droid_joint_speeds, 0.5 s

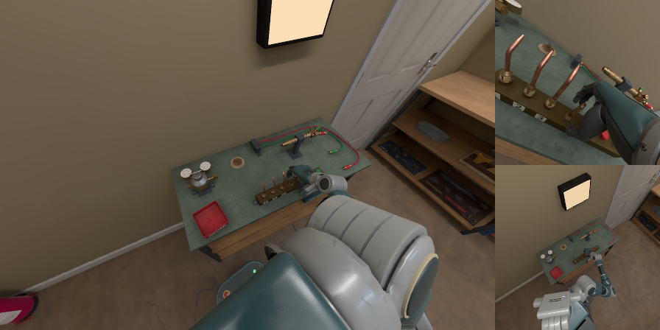R joints -35 18 38 108 55 -44 -26, 301 -445 64, 17 2 -98, 97 -18 17, 49, tips 15 14 124, 24 77 126, 6 80 125, -10 40 66, -21 39 60. Torso joints 880. Base. Head -35 55. Camera 109 -46 751, 47 -33 -82, -57 -82 0

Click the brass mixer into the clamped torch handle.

[0.02, -0.01, -0.03, -0.07, 0.02, 0.05, -0.06, 0.67, 0.000, 0.013, 0.000, 0.000, -0.019, 0.000, 0.000, -0.015, 0.000, 0.000, 0.000, 0.000, 0.000, 0.000, 0.000, 0.000, 0.000, 0.000, 0.000, 0.00, 0.00]
